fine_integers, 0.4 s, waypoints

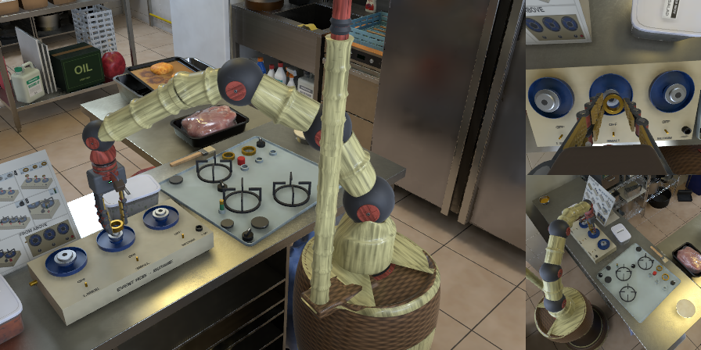R 512 512 1018, 0 -1 -100, 14 -99 1, 40. Camera -733 832 1960, 70 -46 -54, -55 -84 1
51184,51200,101832,31261,2121,-18,4015

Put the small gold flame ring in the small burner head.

51237,51713,101334,31392,2197,-23,3207
